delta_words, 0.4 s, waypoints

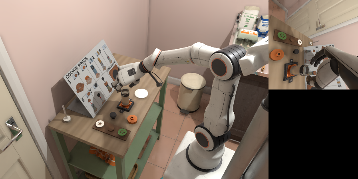R -52 897 987, -18 87 46, -94 -2 -34, 49, tips 22 31 177, 34 101 178, 9 102 178, -14 59 91, -31 57 83. Base. Camera 1057, 0 68 73, 100 0 0

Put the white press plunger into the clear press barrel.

R left 15 up 34 near 19 tipnear 2 cw 9 tipright 1 open 1t500500500i500500500m500500500r500499502l501499501
